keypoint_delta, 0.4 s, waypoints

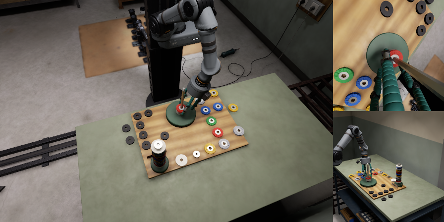R 107 833 582, -28 96 -5, -95 -29 -14, 67. Base. Camera 914, 0 83 56, 100 0 0

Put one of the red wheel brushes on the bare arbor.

R497511500518505505489499500 B500500500
